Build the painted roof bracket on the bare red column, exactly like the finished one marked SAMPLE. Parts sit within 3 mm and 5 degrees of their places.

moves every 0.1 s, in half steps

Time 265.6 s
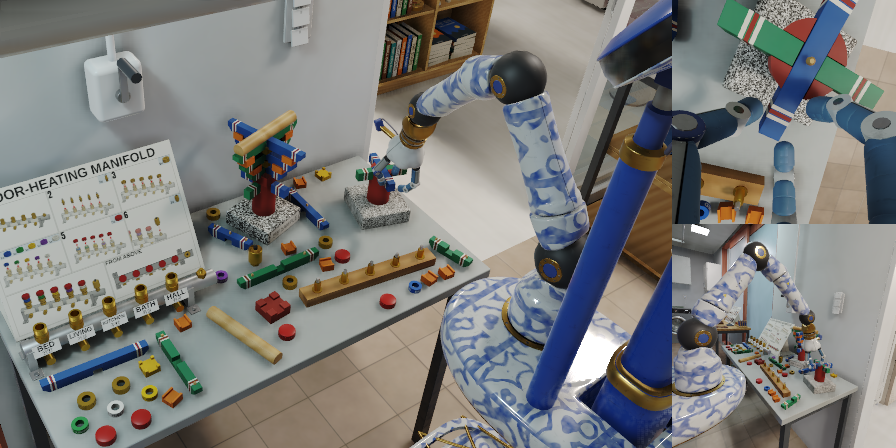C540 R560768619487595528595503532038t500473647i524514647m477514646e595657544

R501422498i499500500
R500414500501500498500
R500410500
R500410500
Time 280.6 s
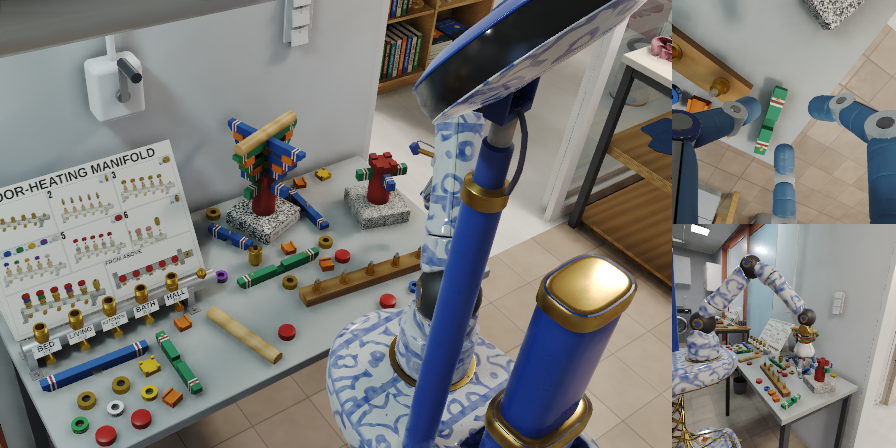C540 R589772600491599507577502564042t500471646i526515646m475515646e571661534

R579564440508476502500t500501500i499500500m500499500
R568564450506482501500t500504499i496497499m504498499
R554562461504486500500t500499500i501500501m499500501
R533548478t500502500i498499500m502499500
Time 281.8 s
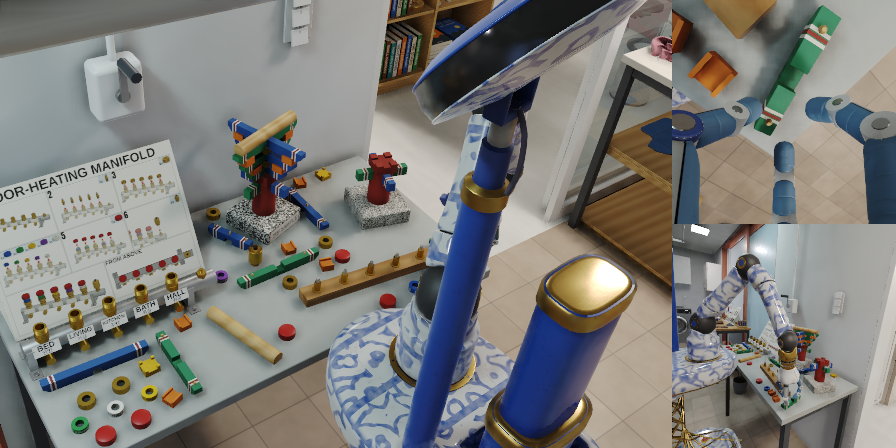C540 R606792587489599510565500576039t500472647i524514647m477514646e587665537

R504534495500498500500
R504534497
R501530498
R500522500
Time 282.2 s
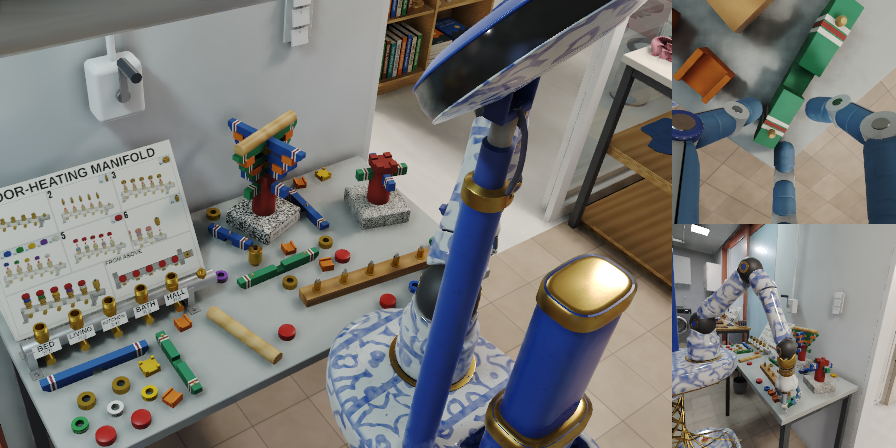C540 R606799586488599510565500576039t500472647i524514647m477514646e590669540

R500512500
R500504500
hold
Rt500503500i497498500m502499500
Rt500505500i495497500m504498500
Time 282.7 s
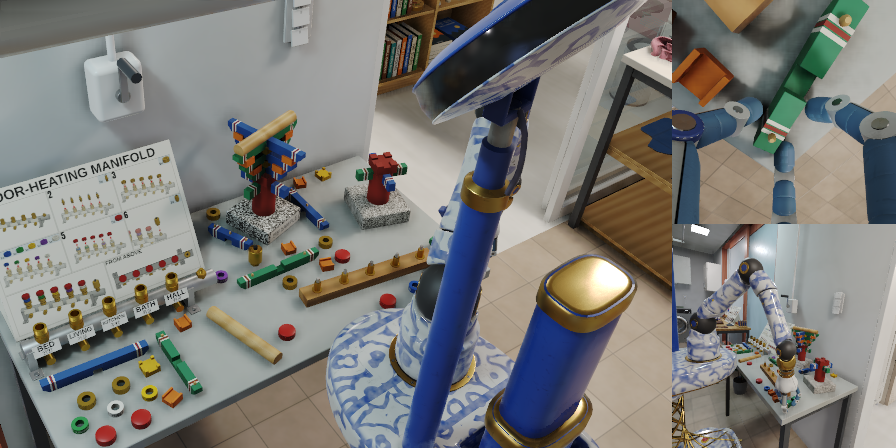C540 R606799586489599510565500576037t500474647i523513647m477513646e590670540

Rt500505500
Rt500505500i495497500m504497500
Rt500505500i495497500m504497500
Rt500505500i495497500m504497500
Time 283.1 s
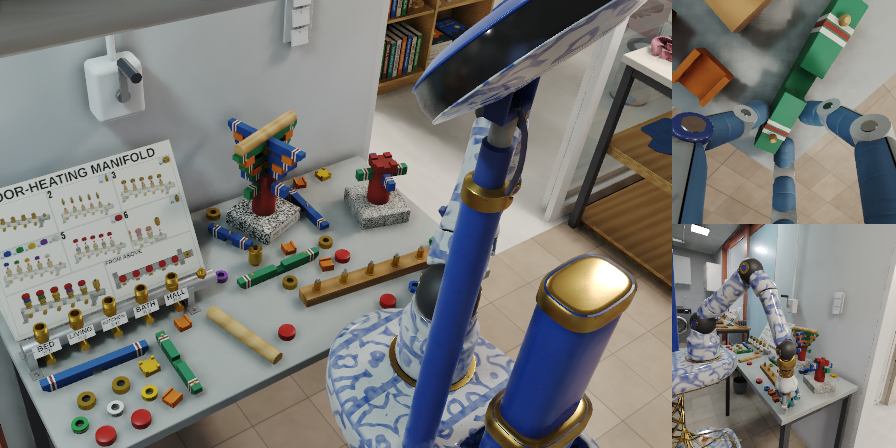C540 R606799586489599510565500576026t500479647i517510647m482511647e590670540

Rt500500499i499499500m504497500
Rt500499499m505497500
hold
Rt500505499i495496498m503498498
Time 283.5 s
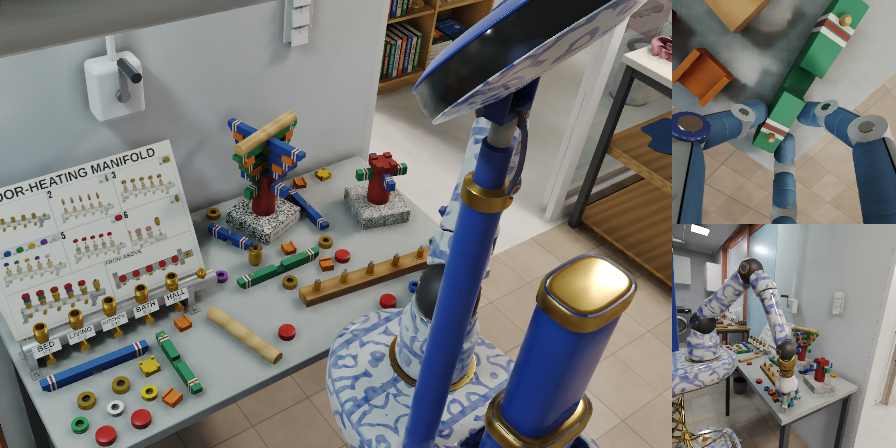C540 R606799586489599510565500576023t500477647i516510647m486509647e590670540

Rt500513495i486491492m510493493
Rt500519492i479487487m517489488
Rt500520491i479487486m520487487
Rt500520490i488488491m513488490
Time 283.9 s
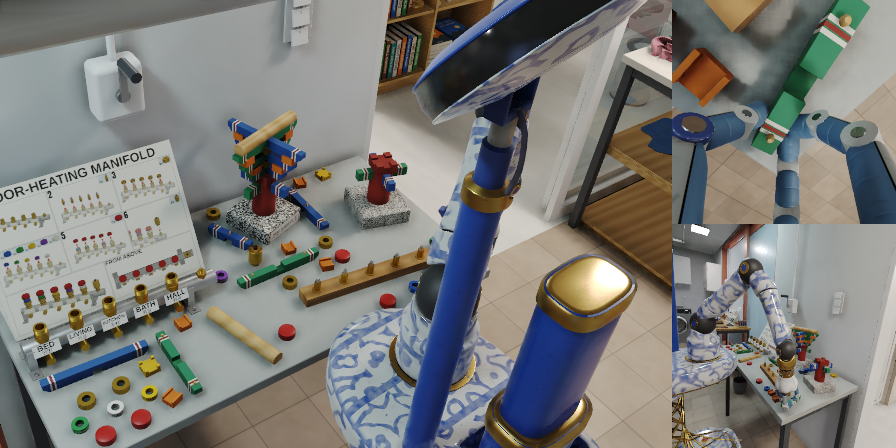C540 R606799586489599510565500576011t500480647i505508642m494508643e590670540

Rt500519491i488488491m512489491
R500496500
R500490500m512488491
R500484500
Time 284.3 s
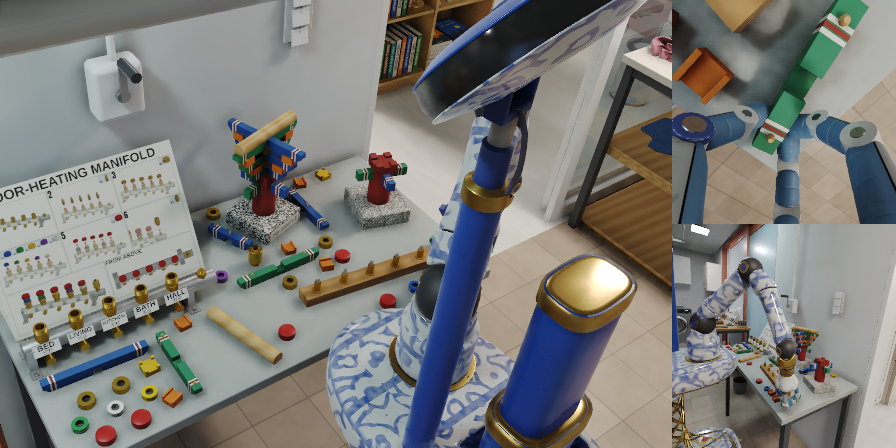C540 R606798586489599510565500576011t500480647i505508643m494508643e590669540

R500478500
R500474500
R500470500
R498472499
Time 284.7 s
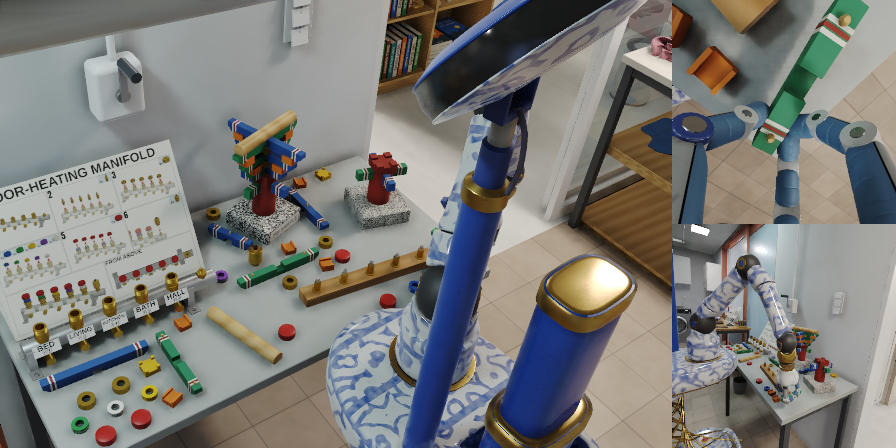C540 R606792586489599510565499576011t500480647i505508643m494508643e588666537

R500476500
R501488498
hold
hold
hold
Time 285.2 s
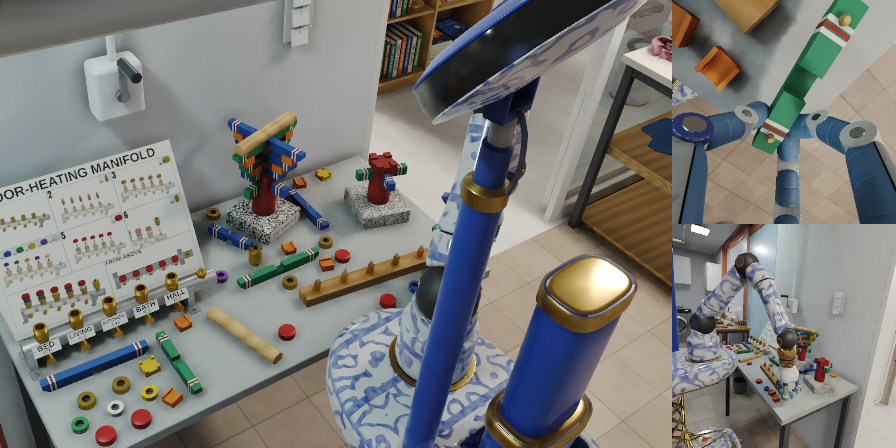C540 R606789586489599510565500576011t500480647i505508643m494508643e587664536

R500486500
R500474500
R500480500
hold
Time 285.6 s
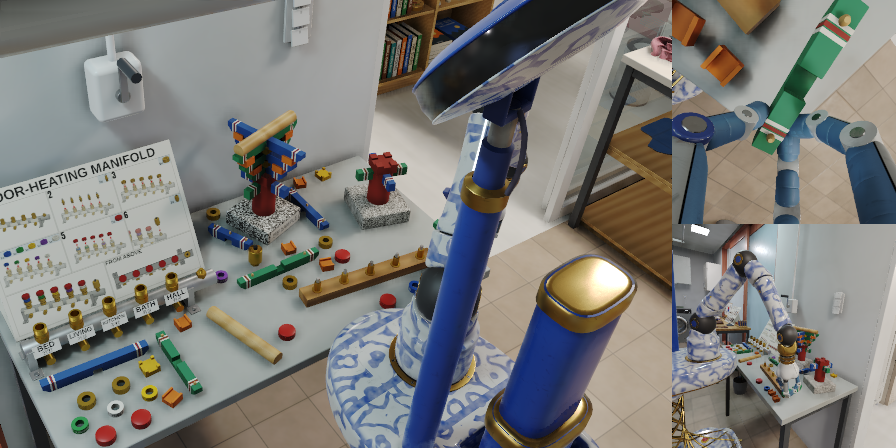C540 R606786586489599510565500576011t500480647i505508643m494508643e586662534

R499500502i488487490
hold
B501500500
B507500500
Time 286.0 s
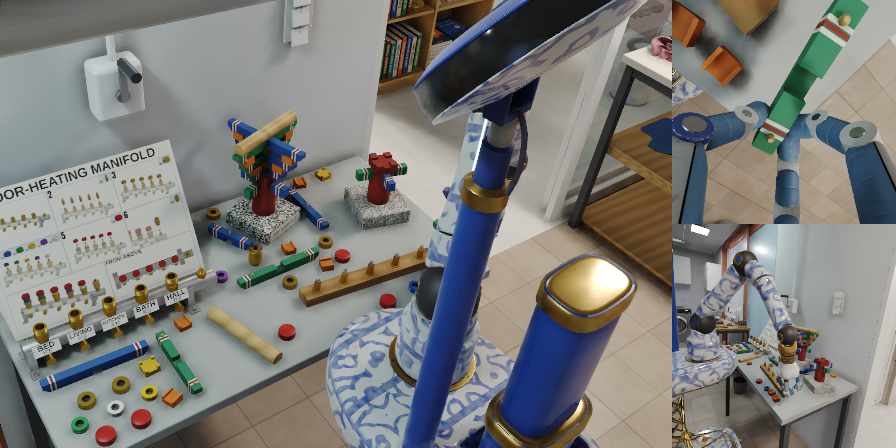C540 R606786586489599510565500576011t500480647i505508643m494508643e585662534

B516499500
B523499500
B523499500
B516499500
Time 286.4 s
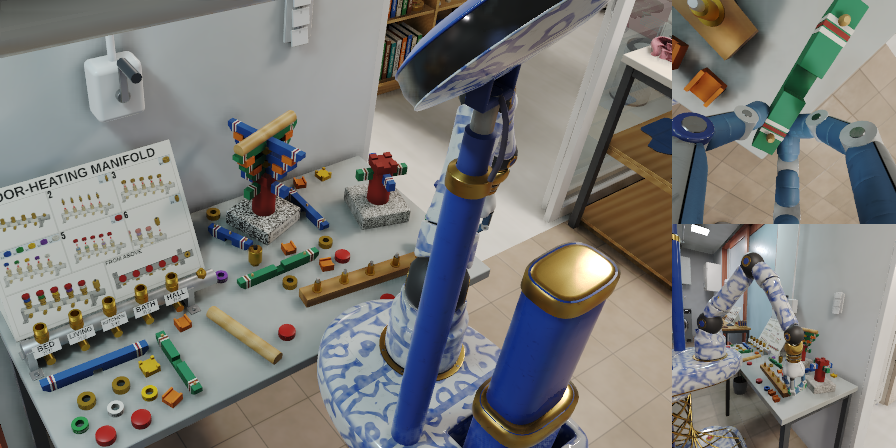C540 R601786593489599510565500576011t500480647i505508643m494508643e581662540

hold
hold
hold
hold
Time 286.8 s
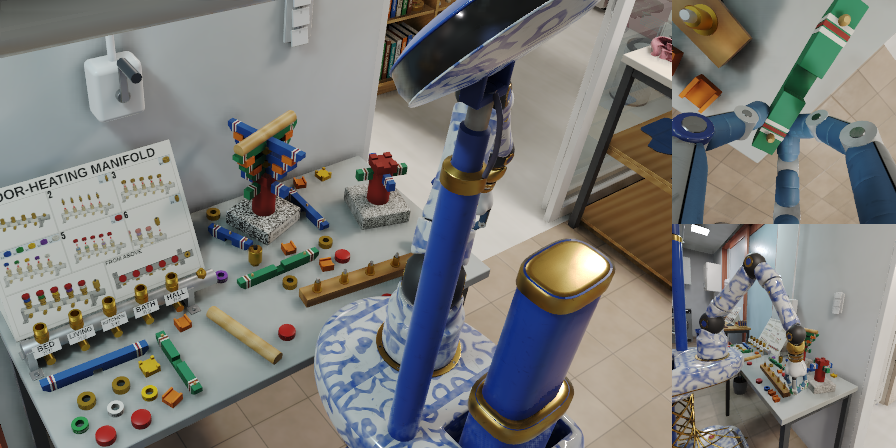C540 R600786594489599510565500576011t500480647i505508643m494508643e580662542

Ri489486490m511487491
hold
hold
R497480501
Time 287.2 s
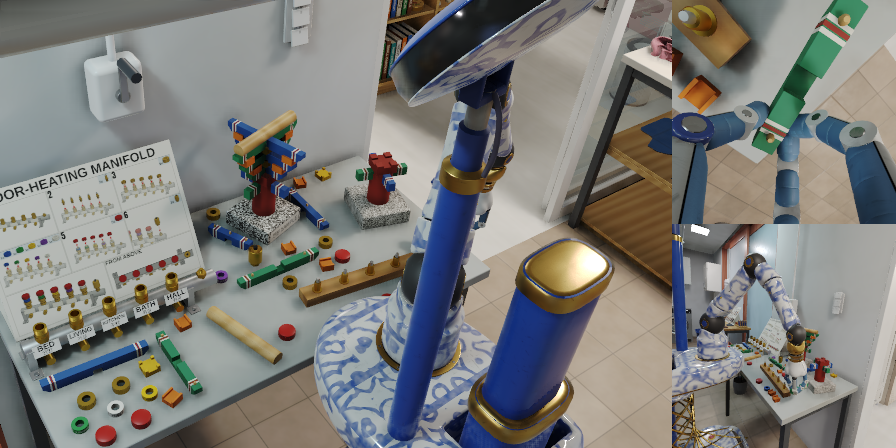C540 R600785594488599510565500576011t500479647i505508643m494508643e580662542

R493454506500498500500
R482428520500484500500
R467414537500470500500
R450412554500452500500
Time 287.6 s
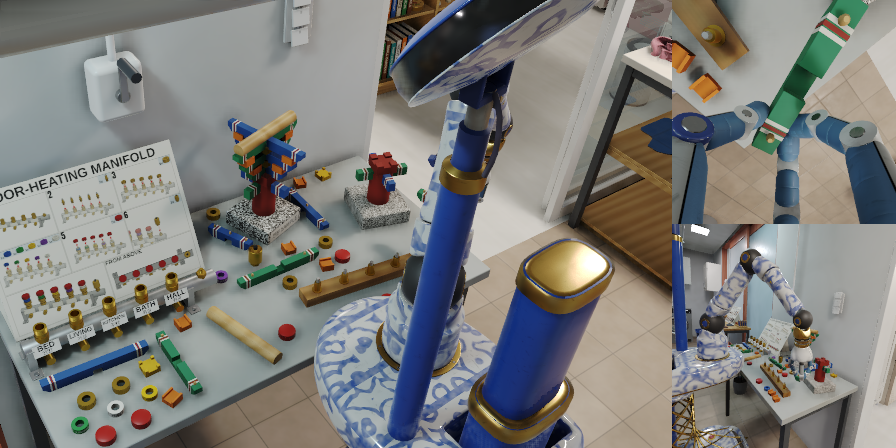C540 R595769600487599509553499585011t500479647i505508643m494508643e576658537

R438420566502438501500
R431432576502430501500
R424444581501426503500
R419458586501426503500
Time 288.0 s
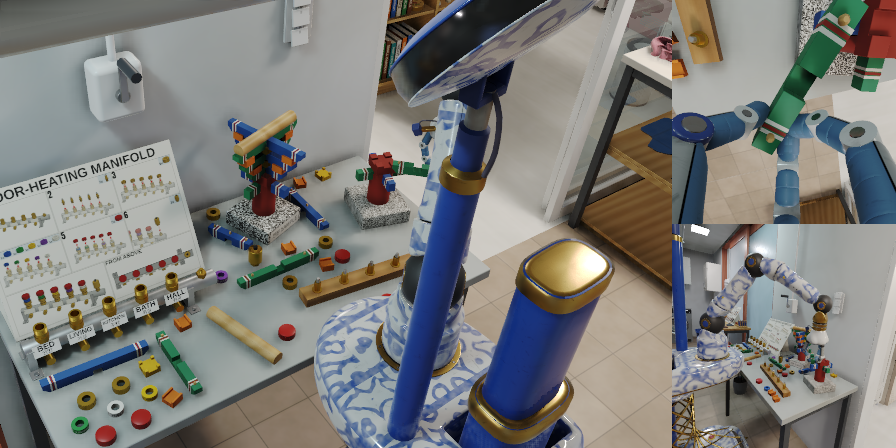C540 R580755616484599502504499600011t500479647i505508643m494508643e572660541

R418472589503430504500
R420490584503442504500
R429508575501456503500
R452522550502474501500
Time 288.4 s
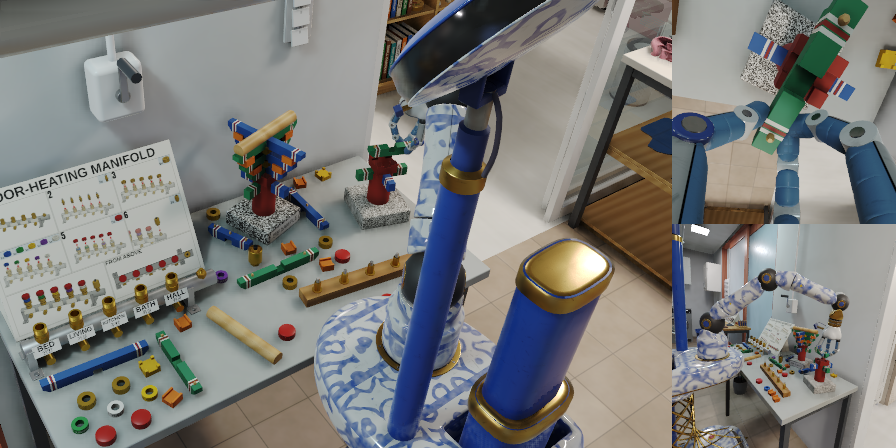C540 R565754633484599495466499594011t500479647i505508643m494508643e569673554

R475528526
R491518509502498501500
R498508504
hold
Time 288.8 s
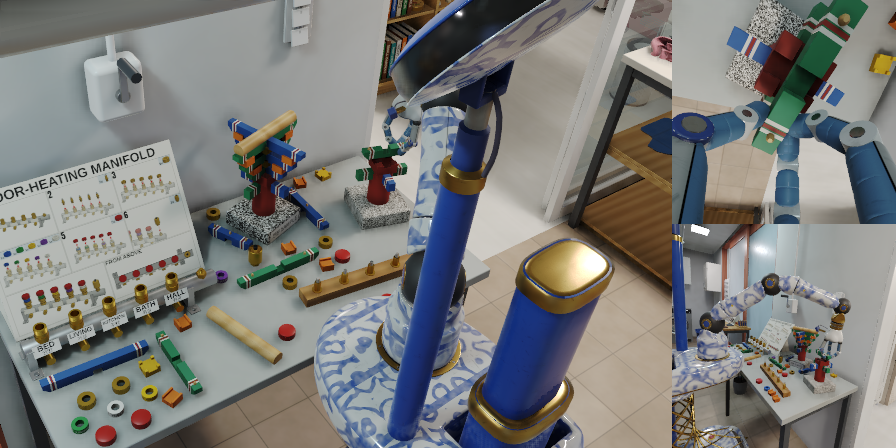C540 R563757635484599495464498593011t500479647i505508643m494508643e568678558

hold
hold
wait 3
R502502501i489485490m510486491
hold
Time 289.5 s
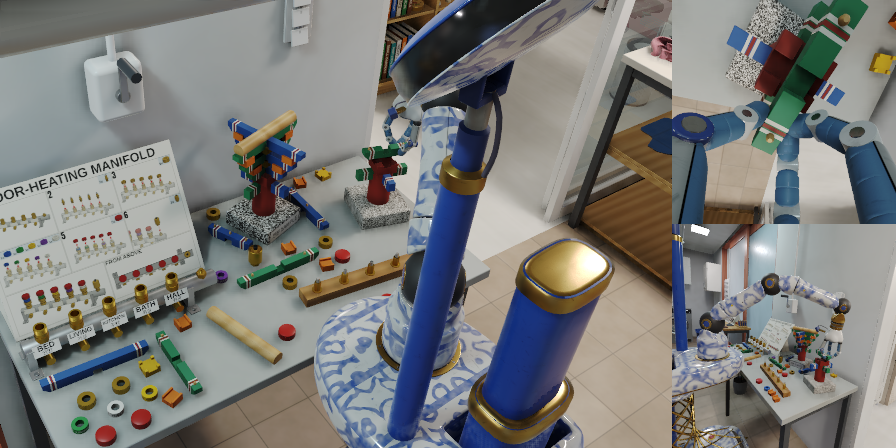C540 R563757635483599496464498593010t500479647i505508643m493507643e568677558

hold
hold
R498504499
R498508499501498503500
R499510502
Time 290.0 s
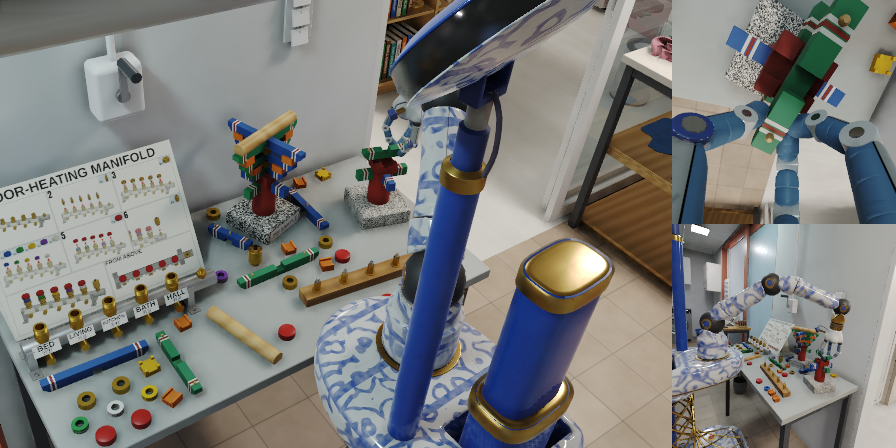C540 R563758635483598496464498593010t500479647i505507643m493507643e568678558

R501512503
R499512502502500501500
R498508499
R500506500
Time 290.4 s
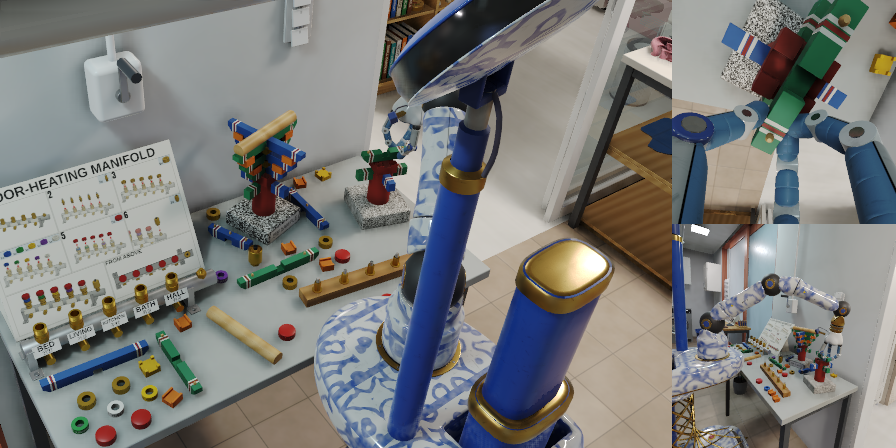C540 R563760635482598496464497593010t500479647i505507643m493507643e569678558

R500504500
R501502498
R502502496
hold
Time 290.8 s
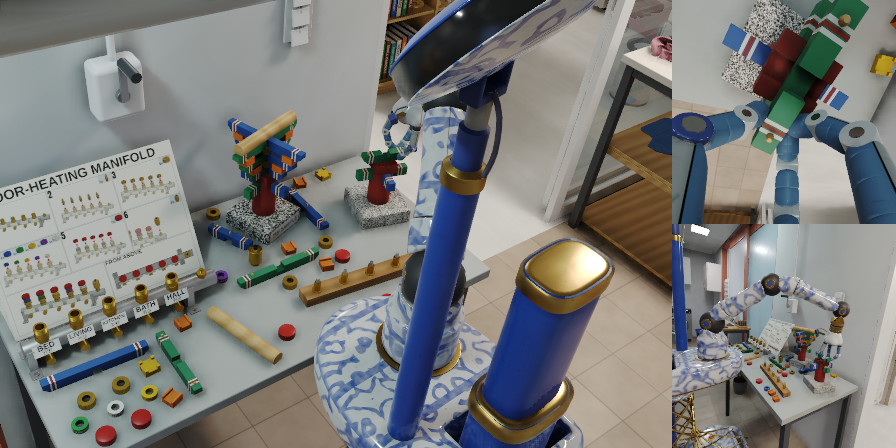C540 R563760635482598497464497593010t500479647i505507643m493507643e569678558

R500504500498500499500
R497504501495500497500
R498504504493498497500
R499506502491498496500
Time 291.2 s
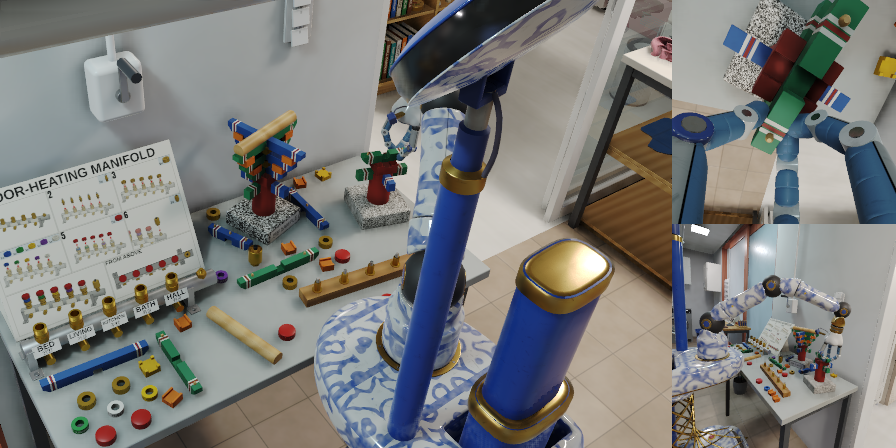C540 R563761635484598494463500593010t500479647i505507643m493507643e568680560

R499506502490498498500
R499506502492500498500
hold
hold
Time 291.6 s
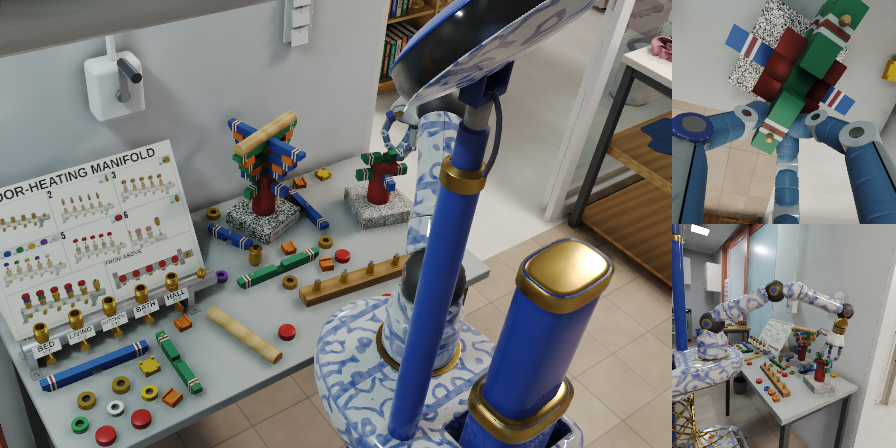C540 R563762635485598488463505593010t500479647i505507643m493507643e568685562

R500502500t500518491i489490491m511490492
Rt500508497i496494497m504494497
Rt500499500i501500500m499500500
Rt500499500
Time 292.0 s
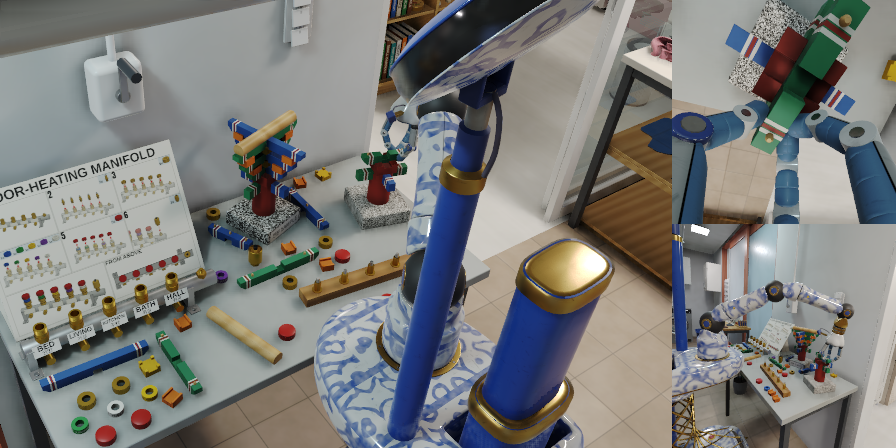C540 R563762635485598488463505593012t500478647i506508643m493508643e568685562

Rt500499500i502501500m499501500
Rt500499500i502501500m498501500
Rt500497500i503502500m497502500
Rt500493499i514505502m487505502
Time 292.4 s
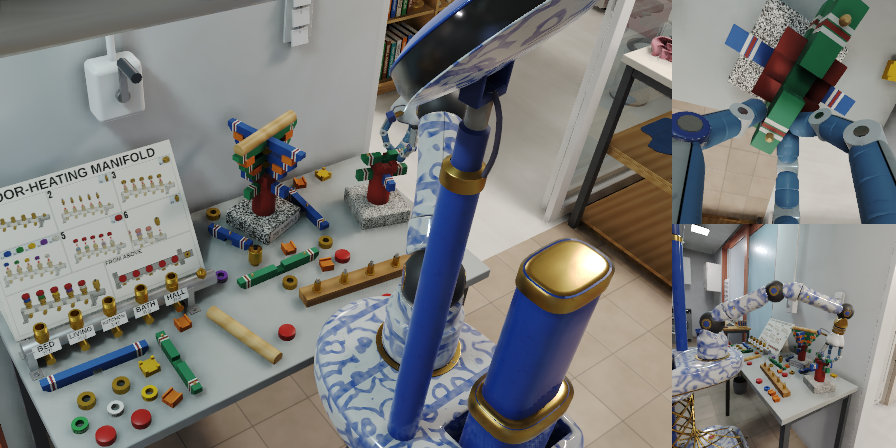C540 R563762635485598488463505593017t500476647i508509643m491509643e568685562

Ri514505503
Rt500498500i512503503m489503503
Rt500502500i506501502
Ri503500501
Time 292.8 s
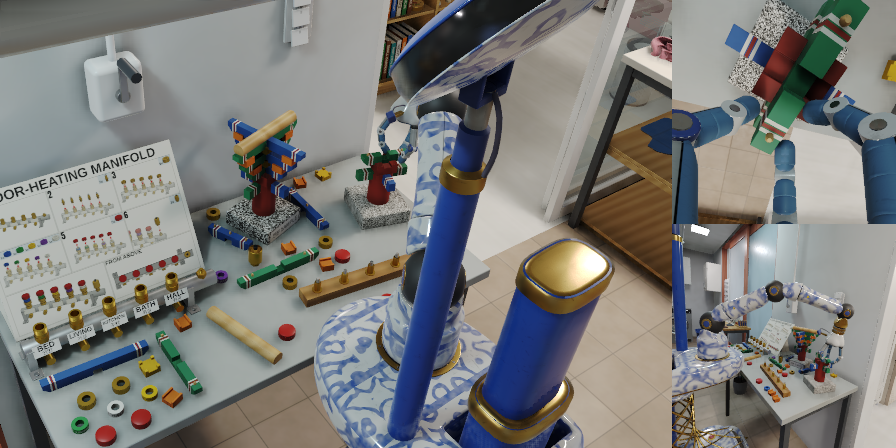C540 R563762635485598488463505593037t500471647i521513646m479513646e568685562

Rm498500501
hold
hold
R500484500i501500500
R499464497
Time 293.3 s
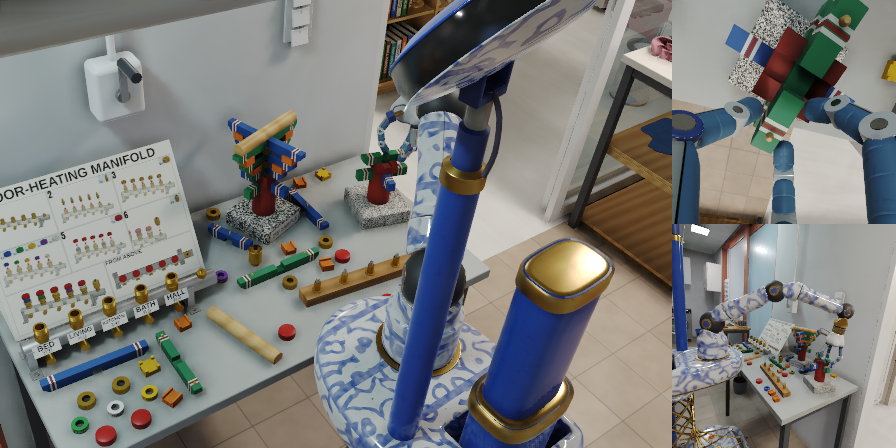C540 R563760635485598488463505593037t500473647i523513647m477513647e568684562

R497444488
R493434472i501501500m499501500
R484440446500504500500
R474458419502512501500
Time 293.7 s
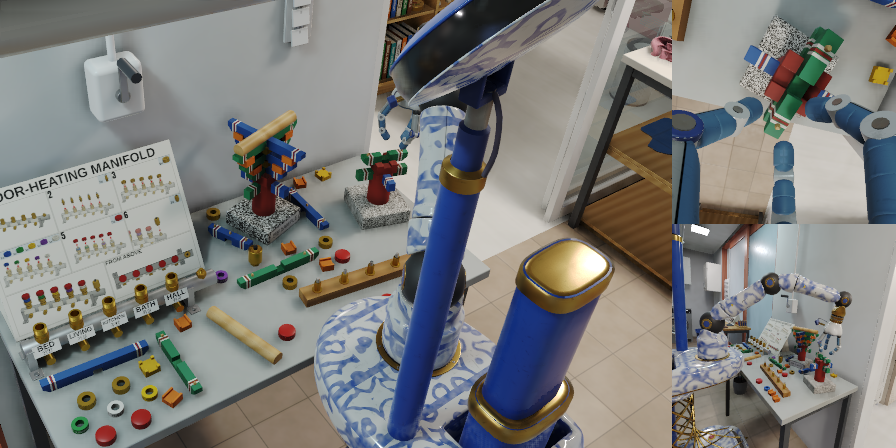C540 R561748629485598489464505593038t500473647i524514647m476514647e567674555

R464480399503518504500
R458498389505524504500
R449512389506528505500
R444520389507530503500
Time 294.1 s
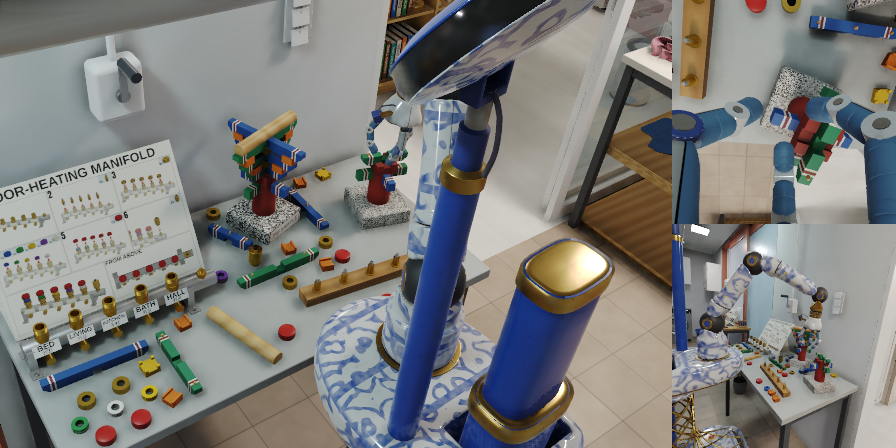C540 R552746608481598497480499598039t500473647i524514647m476514647e564655533

R440526394507532503500
R437528399509534504500
R431530403509536504500
R427534408509536504500
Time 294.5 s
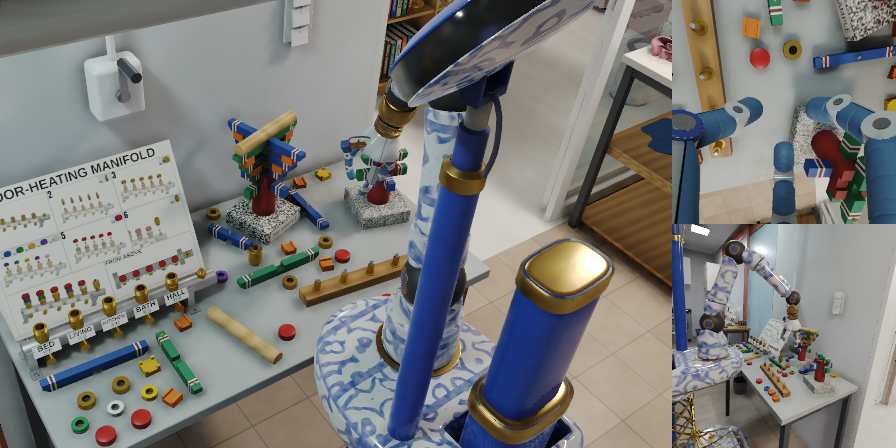C540 R540751589479597508502492600039t500473647i524514647m476514647e561646513

R420538416510536502500
R416540425511536501500
R410544437511536501500
R406546451511534501500
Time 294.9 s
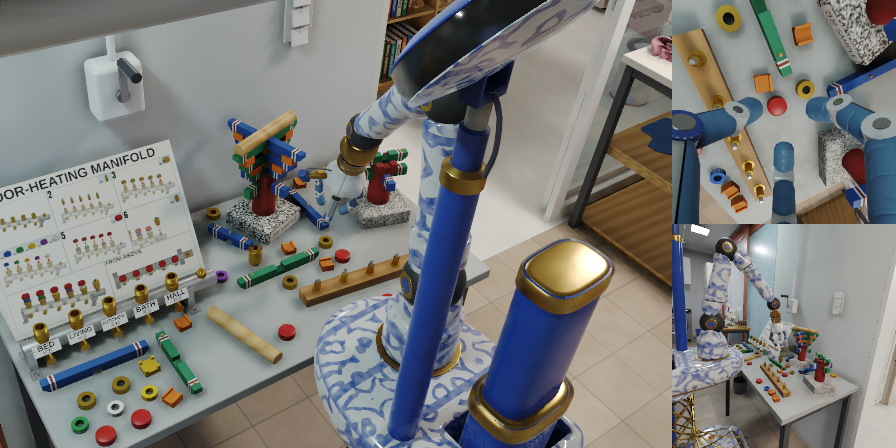C540 R520760571482596523531483594039t500473647i524514647m476514647e557644504

R400552468511532501500
R393554482509530500500
R393558507508528502500
R400556528507524499500
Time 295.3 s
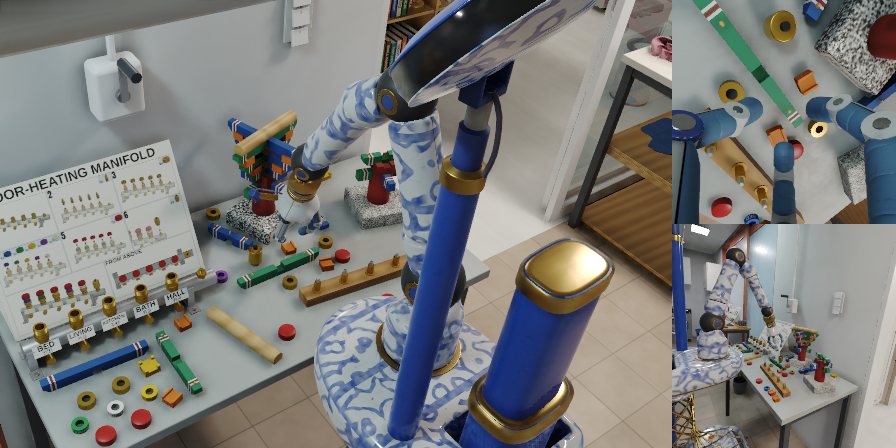C540 R498771568488594533550477584039t500473647i524514647m476514647e539649509

R418548543506516501500
R438538546504510500500
R462524537
R479514525
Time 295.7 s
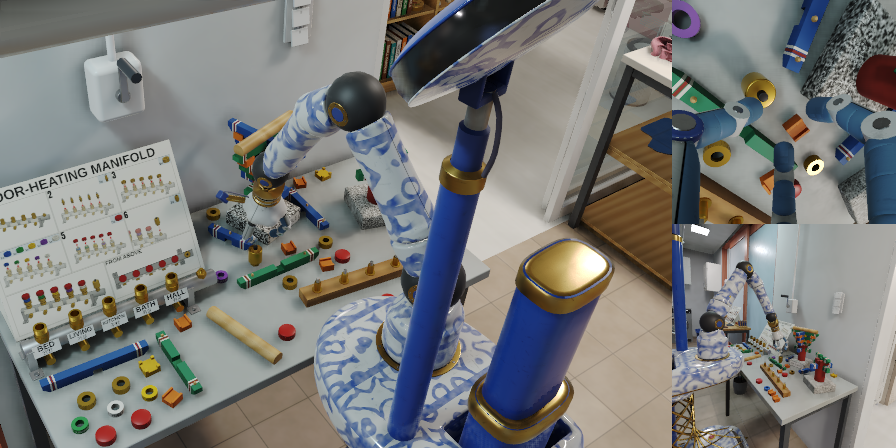C540 R484779576492593536556474579039t500473647i524514647m476514647e523658515

R490506515
hold
hold
hold
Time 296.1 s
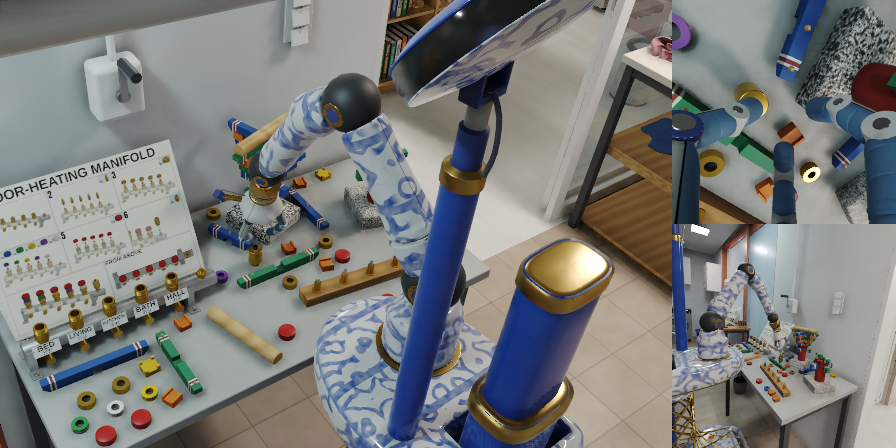C540 R483780578492593536556474579039t500473647i524514647m476514647e522659516

hold
hold
R490512515
R479524530
R473534538
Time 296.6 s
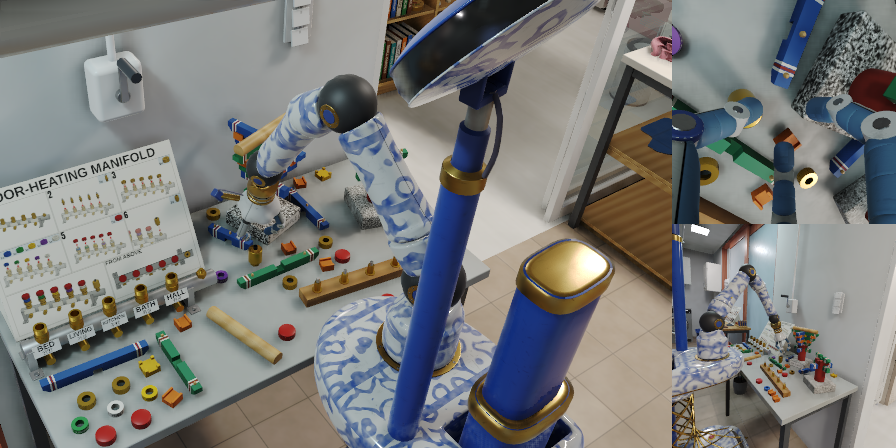C540 R481782581492593536556474579039t500473647i524514647m476514647e520661519

R473536538501500503500
R476536533
R478532527
R488520516
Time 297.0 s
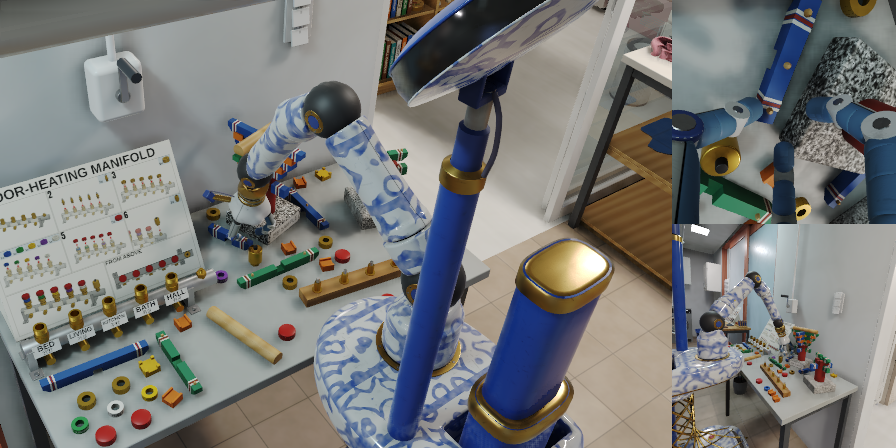C540 R475790588491593537556474579039t500473647i524514647m476514647e515669525

hold
hold
hold
hold
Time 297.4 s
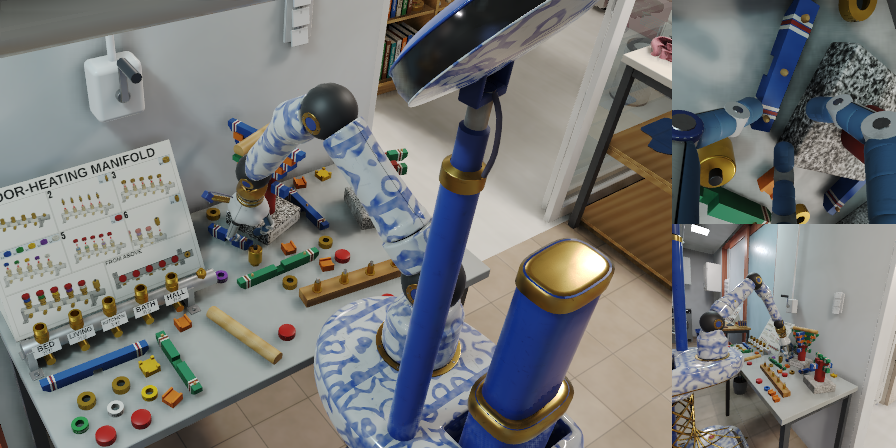C540 R475790589491593537556474579039t500473647i524514647m476514647e514669526

R502506501
R502510501
R502512501
R502512501
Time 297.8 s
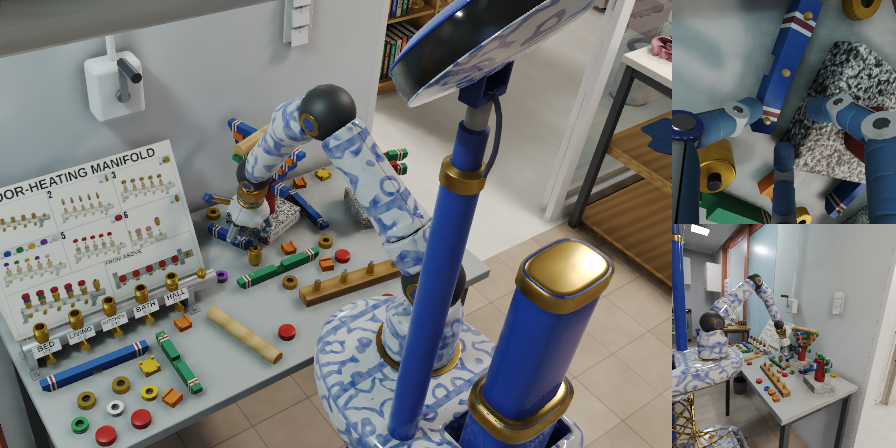C540 R475792589491592537556474579039t500473647i524514647m476514647e513670526

R502514501
R502514501
R500514500
R500512500
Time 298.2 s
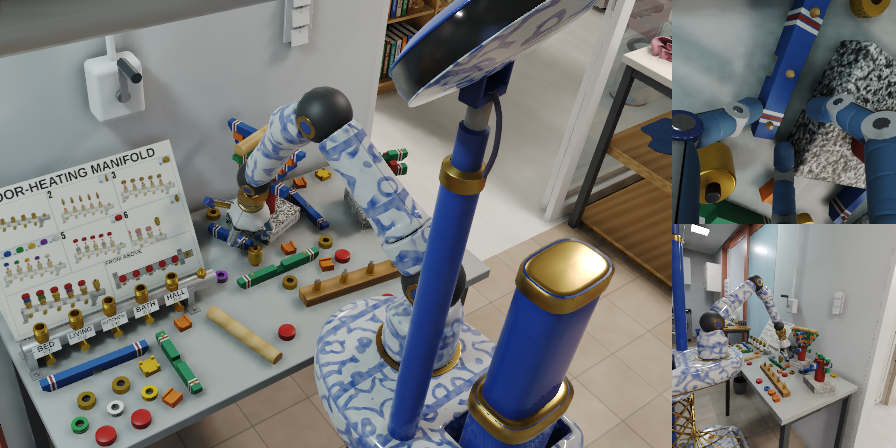C540 R475795589491593537556474579039t500473647i524514647m476514647e512672527

R500512500
R500512500
R500512500
R500510500
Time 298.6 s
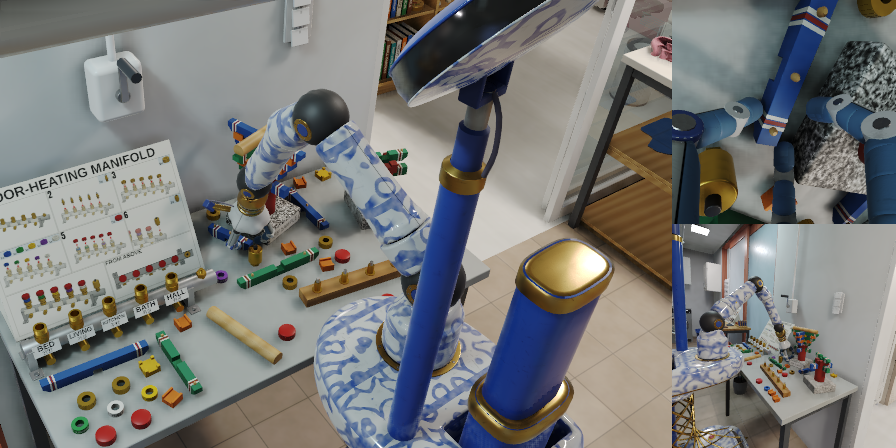C540 R475797589491593537556474579039t500473647i524514647m476514647e511673527

R502510501
R502510501
R500510500
R500508500
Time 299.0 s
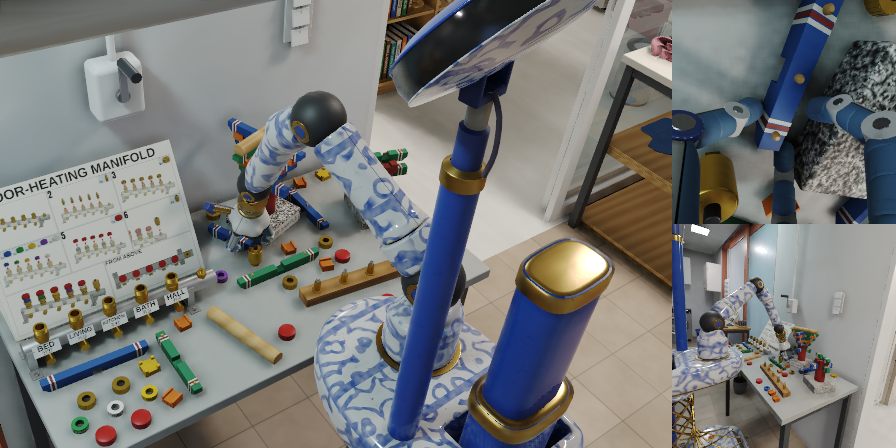C540 R475799589491592537556474579039t500473646i524514647m476514647e510675528

hold
R500504500t500499500
hold
Rt500498501
Rt500503501i496497500m505497500
hold
Rt500504500i496497500m505497499
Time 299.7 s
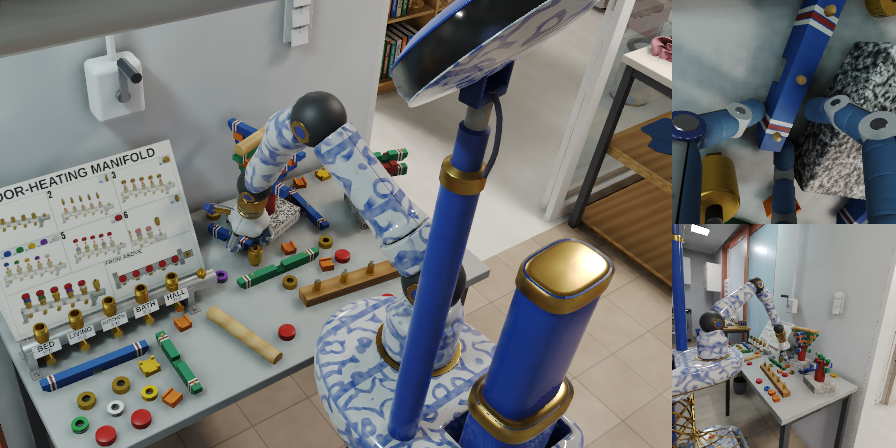C540 R475799589491593537556475579033t500476647i522512647m479512647e510675528

Rt500505500i496498500m505497500
Rt500501500i496498500m505497500
Rt500499500i496498500
Ri500500499m506496499
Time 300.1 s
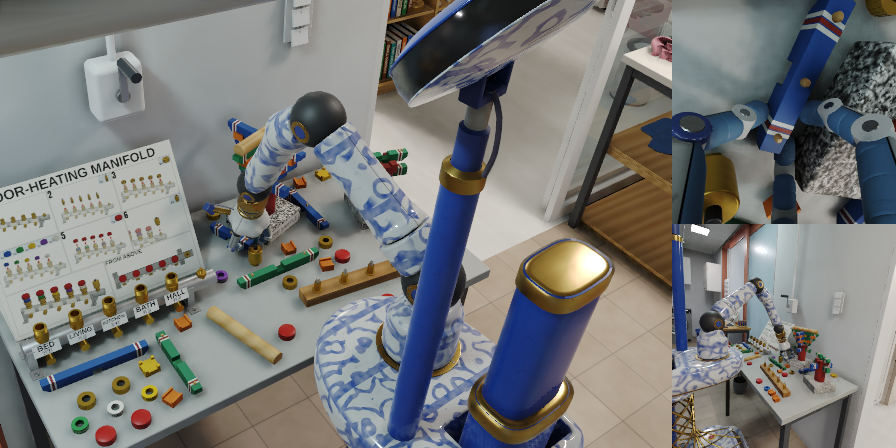C540 R475799589491593537556474579026t500478647i518511647m483510647e510675528

Ri501500500m506496499
Rm506496499
Rt500503499i496497499m504497498
Rt500510496i487492494m511493493
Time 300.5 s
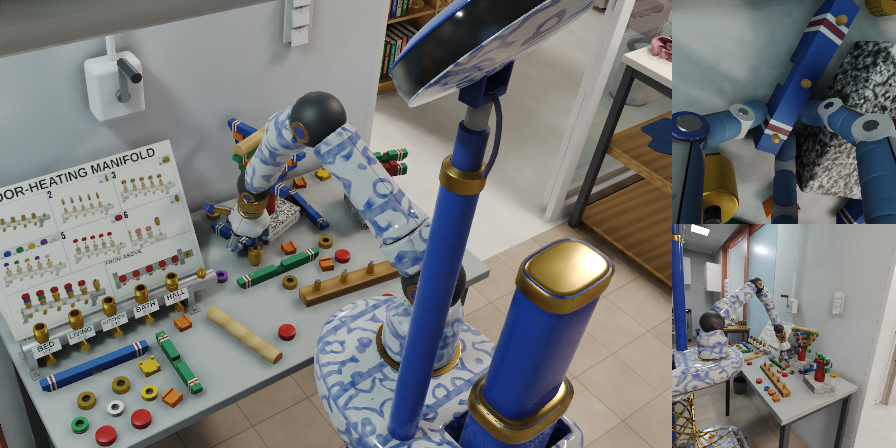C540 R475799589491592537556474579023t500477646i518511647m488508647e510675528

Rt500517492i479488488m518488487
Rt500519491i481488488m518487486
Rt500520491i490490493m511486491
R500498500t500515494i499494499m502490497
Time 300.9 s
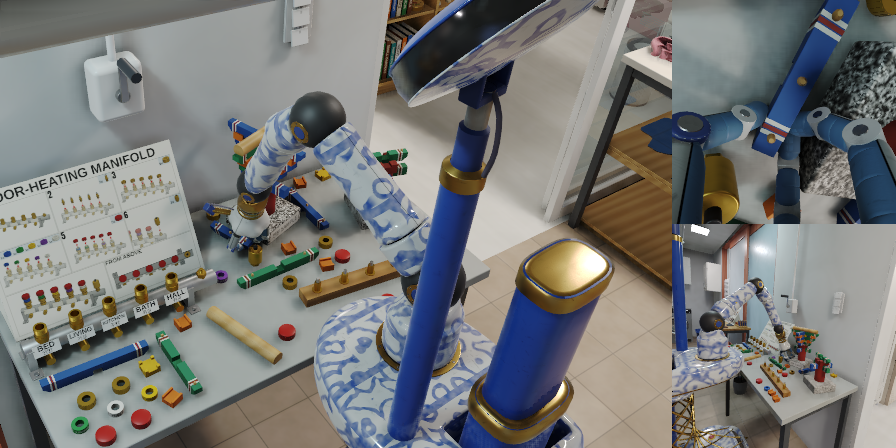C540 R475799589491592537556474579011t500479646i507507642m495507643e509675528

R500494500t500514494m502489497
R500488500t500515493i499493498m501488496
R500480500i499492498m501487496
R502474501
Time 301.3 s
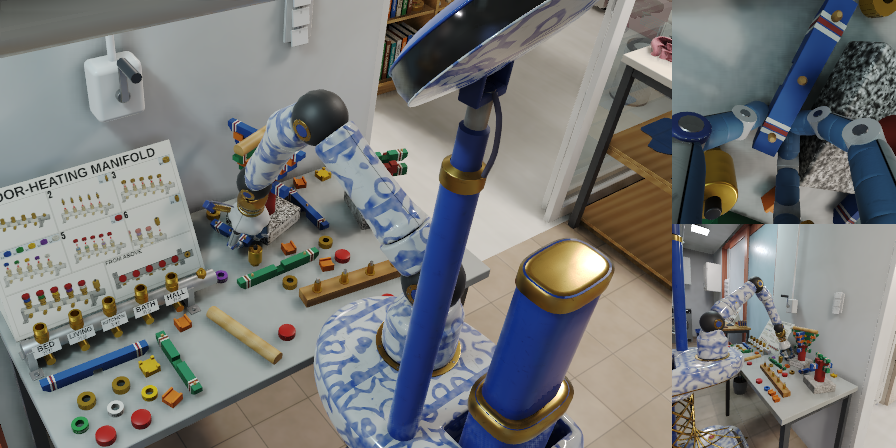C540 R475797589491592537556474579011t500479646i508507643m495507643e511673527

R502470501
R500470500t500516492i500492498m500486496
R500474500
R500482500i501492498
